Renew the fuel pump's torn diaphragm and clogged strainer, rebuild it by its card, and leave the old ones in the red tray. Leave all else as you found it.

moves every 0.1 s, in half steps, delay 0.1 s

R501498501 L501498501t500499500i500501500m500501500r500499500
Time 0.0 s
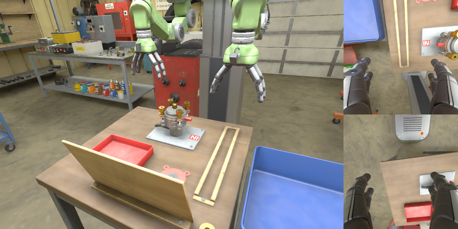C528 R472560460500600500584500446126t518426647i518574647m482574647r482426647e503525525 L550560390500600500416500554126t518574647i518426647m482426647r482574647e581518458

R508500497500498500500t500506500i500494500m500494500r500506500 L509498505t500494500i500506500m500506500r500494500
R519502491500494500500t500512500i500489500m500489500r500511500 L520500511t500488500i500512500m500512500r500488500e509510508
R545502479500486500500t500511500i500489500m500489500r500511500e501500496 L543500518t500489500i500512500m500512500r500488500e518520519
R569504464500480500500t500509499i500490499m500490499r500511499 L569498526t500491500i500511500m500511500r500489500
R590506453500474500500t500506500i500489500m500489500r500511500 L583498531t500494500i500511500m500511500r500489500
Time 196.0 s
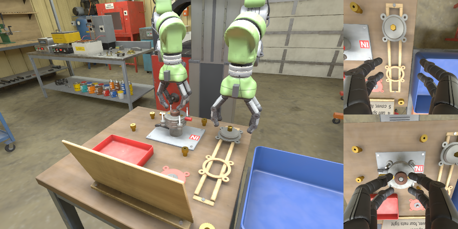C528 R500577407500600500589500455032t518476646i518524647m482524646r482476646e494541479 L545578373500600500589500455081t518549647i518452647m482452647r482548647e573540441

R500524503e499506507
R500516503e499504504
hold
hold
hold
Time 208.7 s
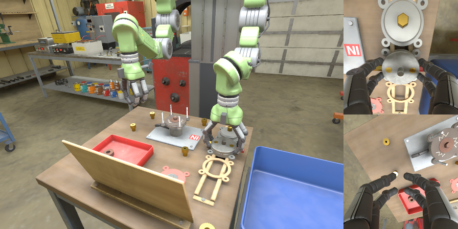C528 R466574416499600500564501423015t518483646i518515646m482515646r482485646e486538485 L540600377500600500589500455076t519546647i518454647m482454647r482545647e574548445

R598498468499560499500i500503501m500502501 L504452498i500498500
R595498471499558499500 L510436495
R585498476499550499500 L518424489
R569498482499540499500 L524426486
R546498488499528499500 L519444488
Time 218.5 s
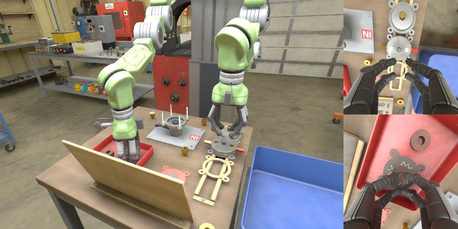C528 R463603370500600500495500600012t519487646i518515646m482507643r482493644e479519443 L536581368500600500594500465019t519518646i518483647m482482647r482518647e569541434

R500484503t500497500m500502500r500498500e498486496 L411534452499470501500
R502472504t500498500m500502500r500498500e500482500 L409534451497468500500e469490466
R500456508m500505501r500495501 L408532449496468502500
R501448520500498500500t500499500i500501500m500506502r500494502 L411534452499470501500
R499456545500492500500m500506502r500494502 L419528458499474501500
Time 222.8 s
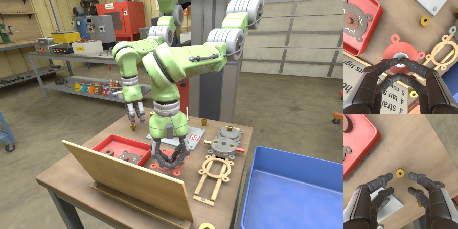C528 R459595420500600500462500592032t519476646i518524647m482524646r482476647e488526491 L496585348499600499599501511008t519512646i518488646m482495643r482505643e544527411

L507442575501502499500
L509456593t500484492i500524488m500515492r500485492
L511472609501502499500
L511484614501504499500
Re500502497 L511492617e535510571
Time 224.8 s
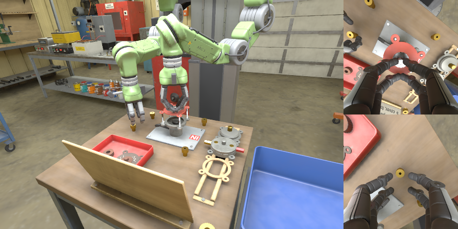C528 R459595420500600500462500592032t519476646i518524647m482524646r482476647e488526491 L500577402500600500600500506008t519512646i518488646m482495643r482505643e560539444

L501536501
L503536503
L501526501
L501516501
L501508501i500523488
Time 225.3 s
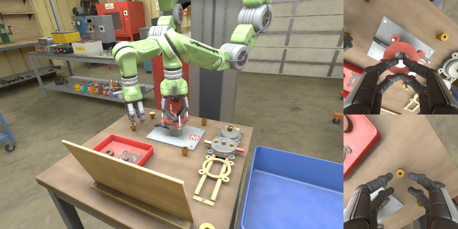C528 R459595420500600500462500592032t519476646i518524647m482524646r482476647e488526491 L500586402500600500600500506008t519512646i518488646m482495644r482505644e561544445

hold
hold
Lt500485493i500523489m500515493r500485493
Lt500488495i500518493m500511495r500489495
Lt500496498i500506498m500504498r500496498
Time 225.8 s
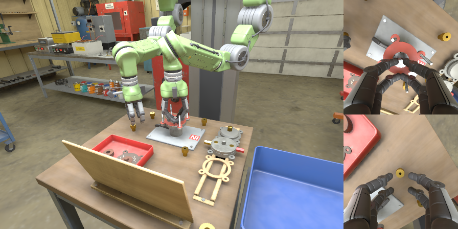C528 R459595420500600500462500592032t519476646i518524647m482524646r482476647e488526491 L500587402500600500600500506008t519512646i518488647m482495644r482505644e561544445

Lt500501500i500499500m500499500r500501500
Lt500501500
Lt500501500i500498500m500498500r500502500
Lt500502500
L501496501t500504500i500496500m500497500r500503500
L501486501
L501472501t500502500i500498500m500495501r500505501
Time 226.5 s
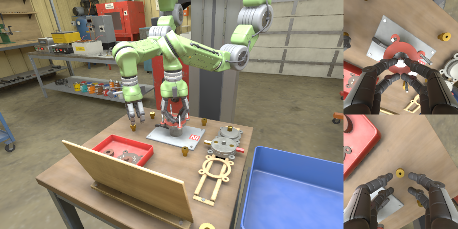C528 R459595420500600500462500592032t519476646i518524647m482524646r482476647e488526491 L500587402500600500600500506015t519516647i518484647m482492644r482508644e561544445

L501454501m500494502r500506502
L506442500m500494502r500506502
L515446492500506500500
L531462482500512500500m500497501r500503501
L553490467500520500500
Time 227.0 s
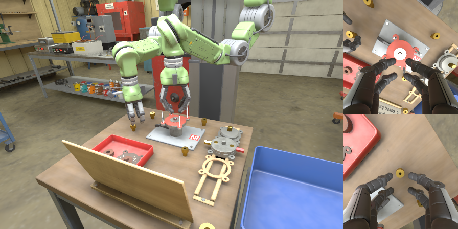C528 R459595420500600500462500592032t519476646i518524647m482524646r482476647e488526491 L501575401500600500600500504020t519518647i518482647m482484646r482516646e561539444

L573516454500528500500
L586530443499532499500
L590538442499534499500
L590542442499534499500
L589544443499534499500
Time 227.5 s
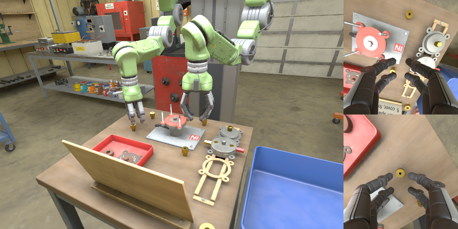C528 R459595420500600500462500592032t519476646i518524647m482524646r482476647e488526491 L523581387499600500597501475020t519518647i518482647m482483647r482517647e570540445

L576546451499528499500
L560550463499522499500
L536542479499514499500
L515530492499506499500
L504516498
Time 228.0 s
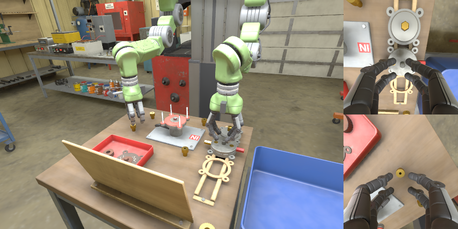C528 R459595420500600500462500592032t519476646i518524647m482524646r482476647e488526491 L539592377500600500590501456020t519518647i518482647m482483647r482517647e573543445

hold
hold
hold
Lt500502500i500498500m500497500r500503500
Lt500508500i500493500m500492500r500508500
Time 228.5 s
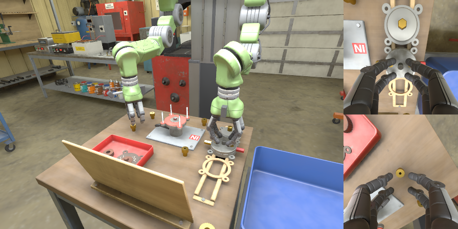C528 R459595420500600500462500592032t519476646i518524647m482524646r482476647e488526491 L540594377500600500589500455020t519518647i518482647m482483647r482517647e574544445

Lt500513500i500487500m500487500r500513500
Lt500516500i500483500m500483500r500517500
Lt500517500i500482500m500482500r500518500
Lt500518500i500481500m500481500r500519500
Lt500515500i500484500m500484500r500516500
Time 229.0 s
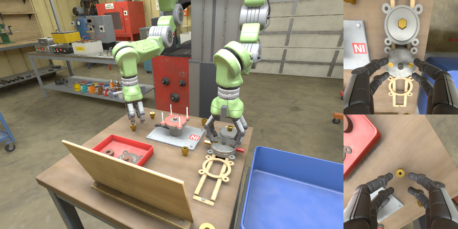C528 R459595420500600500462500592032t519476646i518524647m482524646r482476647e488526491 L540594377500600500589500455059t519538647i518463647m482463647r482537647e574544445

L500502503i500489499
L500514503i500495499
L500524503
L500526503500498500500
L500522503
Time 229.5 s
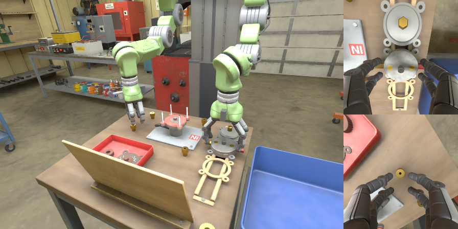C528 R459595420500600500462500592032t519476646i518524647m482524646r482476647e488526491 L539598377500600500589500455084t519550647i518450647m482450647r482550647e574545445

L501512501
hold
hold
Lt500496500i500503500m500502500r500498500
Lt500491500i500508500m500507500r500493500
L501500501500502500500t500489500i500512500m500511500r500489500
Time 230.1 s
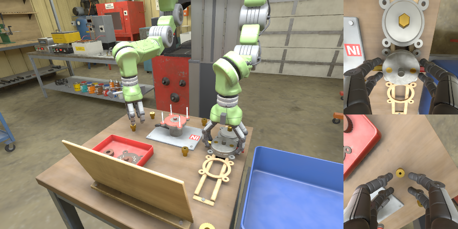C528 R459595420500600500462500592032t519476646i518524647m482524646r482476647e488526491 L539600377500600500590500456078t519546647i518452647m482452647r482548647e574545446

Lt500500499i500503500m500502500r500498500
Lt500494499i500512499m500511499r500489499
L500496503500498500500t500485497i500525496m500524496r500476496
L500484503t500477496i500533493m500533493r500467493
L499468501m500531494
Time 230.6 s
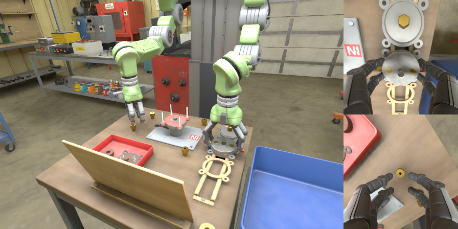C528 R459595420500600500462500592032t519476646i518524647m482524646r482476647e488526491 L540600377500600500590500456069t519543646i518458646m482458647r482543647e574545446

L497448503
L495432506
L488424510
L481424518
L467426527
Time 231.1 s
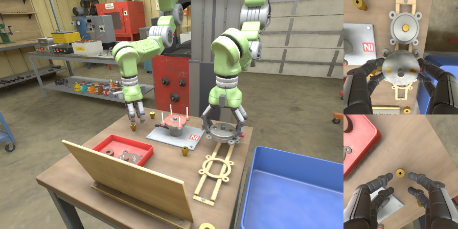C528 R459595420500600500462500592032t519476646i518524647m482524646r482476647e488526491 L537584379500600500590500456068t519542646i518458646m482458647r482543647e573541445

L452430537
L434446553
L420464565500502500500
L409480571
L406492574
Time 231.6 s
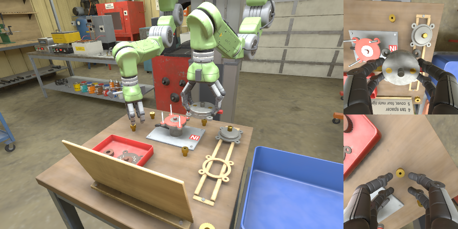C528 R459595420500600500462500592032t519476646i518524647m482524646r482476647e488526491 L520571391501600499589499455068t519542646i518458646m482458647r482543647e569535445

L413498570
L423502562
L448508544
L474512522
L492508509
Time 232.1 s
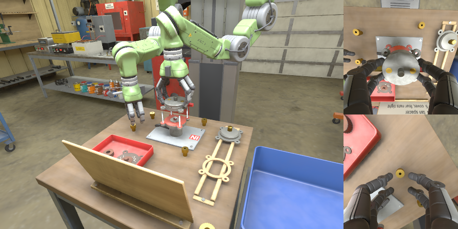C528 R459595420500600500462500592032t519476646i518524647m482524646r482476647e488526491 L501572406501600500590499455068t519542646i518458646m482458647r482543647e561536446

hold
hold
hold
L501498501
hold
L501502501
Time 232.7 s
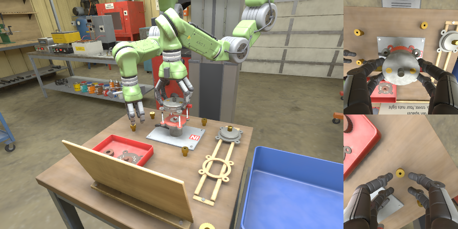C528 R459595420500600500462500592032t519476646i518524647m482524646r482476647e488526491 L500573407500600500589500455068t519542646i518458646m482458647r482543647e560537446

L501508501
L501512501
L501514501
L501518501
L501526501
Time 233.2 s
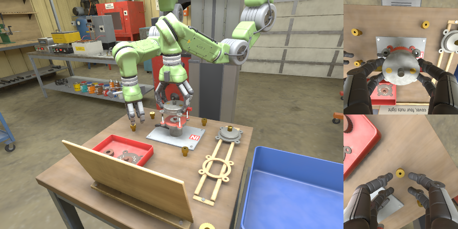C528 R459595420500600500462500592032t519476646i518524647m482524646r482476647e488526491 L500577407500600500589500455068t519542646i518458646m482458647r482543647e561540446

L501534501
L501534501
L501528501
L501520501
L501510501
